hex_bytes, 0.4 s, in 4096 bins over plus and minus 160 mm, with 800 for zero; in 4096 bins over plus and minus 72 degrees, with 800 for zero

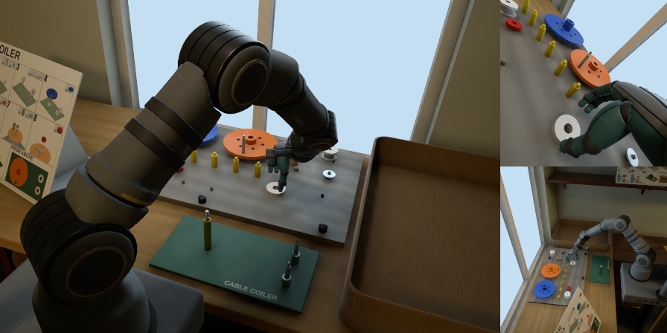R 85 559 780, -13 99 0, -17 -3 98, 53, tips 13 7 105, 20 72 105, 6 72 105. Base. Camera 613, 2 56 83, 100 -4 0

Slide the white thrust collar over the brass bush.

7F07FC89B80080080057D800800800800800800800800800800800800
